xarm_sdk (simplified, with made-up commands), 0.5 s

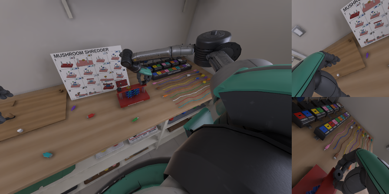R 488 -350 122, 1 0 -100, -4 -100 0, 20, tips 14 28 124, 24 64 125, 6 63 125, -11 43 56, -22 42 51. L 487 189 280, 0 0 -100, -100 0 0, 96, tips 15 12 123, 21 -106 124, 4 -106 125, -13 -107 122, -28 -104 102. Base. Head -37 46. Camera 79 -49 528, 53 -42 -74, -60 -80 2
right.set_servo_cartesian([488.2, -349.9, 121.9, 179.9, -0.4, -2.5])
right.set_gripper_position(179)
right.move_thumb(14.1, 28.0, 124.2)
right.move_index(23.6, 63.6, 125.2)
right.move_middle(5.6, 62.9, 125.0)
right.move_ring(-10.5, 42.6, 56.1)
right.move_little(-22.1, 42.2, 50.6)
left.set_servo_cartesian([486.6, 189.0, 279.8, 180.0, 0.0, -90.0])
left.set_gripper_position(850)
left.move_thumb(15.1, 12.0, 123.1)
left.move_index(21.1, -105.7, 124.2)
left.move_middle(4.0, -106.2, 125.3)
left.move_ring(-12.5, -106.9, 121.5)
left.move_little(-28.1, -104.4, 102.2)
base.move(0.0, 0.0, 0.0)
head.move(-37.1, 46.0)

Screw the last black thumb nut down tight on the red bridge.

right.set_servo_cartesian([488.2, -347.9, 121.8, 180.1, 0.2, -14.5])
right.set_gripper_position(43)
right.move_thumb(16.9, 39.9, 121.2)
right.move_index(22.5, 57.5, 123.4)
right.move_middle(5.9, 57.4, 122.9)
right.move_ring(-10.8, 42.9, 56.0)
right.move_little(-21.7, 42.2, 50.5)
left.set_servo_cartesian([486.5, 189.0, 279.7, 180.0, 0.0, -90.0])
base.move(0.0, -0.1, 0.0)
head.move(-37.2, 45.8)
